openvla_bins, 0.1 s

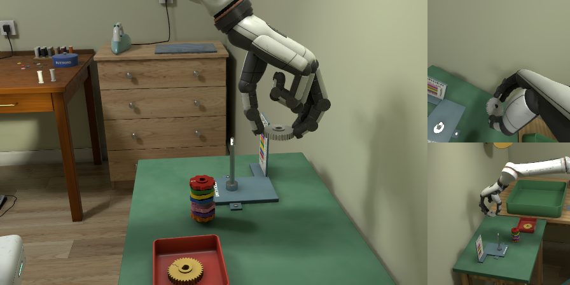R 115 -32 740, 1 93 37, 100 1 -6, 49, tips 21 31 176, 34 102 178, 9 101 177, -14 61 79, -31 60 72. Base. Camera 454, -1 -92 -39

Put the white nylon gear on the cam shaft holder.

123 125 136 127 106 118 64 128 128 128 128 128 128 128 128 128 128 128 128 128 128 128 128 128 128
